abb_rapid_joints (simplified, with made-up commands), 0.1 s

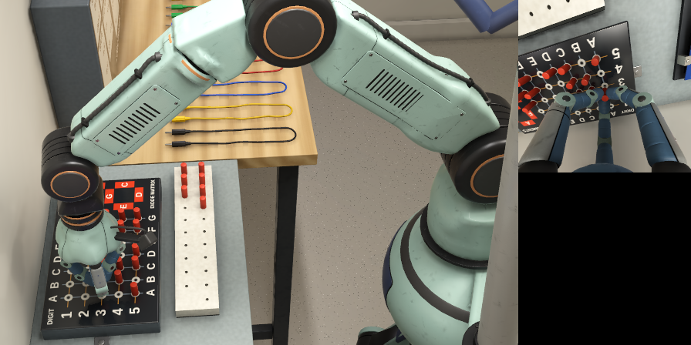R joints -25 37 89 -4 48 -39, 492 235 72, -1 0 -100, 40 92 0, 4, tips 0 -10 145, 10 5 145, -8 5 145. Torso joints 288. Base. Camera 57 838 1036, 20 -67 -72, -96 -29 1
MoveAbsJ [-24.8,37.4,88.8,-3.8,47.8,-39.4], v10, fine, tool0;
g_MoveTo 4.5;
Set_thumb [0.0,-10.0,145.0];
Set_index [9.9,5.3,145.1];
Set_middle [-8.3,4.5,145.1];
Set_torso [288.4];
Set_base [0.0,0.0,0.0];

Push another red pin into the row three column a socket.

MoveAbsJ [-24.8,37.8,88.4,-3.8,47.8,-39.5], v20, fine, tool0;
g_MoveTo 12.1;
Set_thumb [0.0,8.0,134.0];
Set_index [-14.1,-7.6,127.2];
Set_middle [15.5,-9.2,127.1];
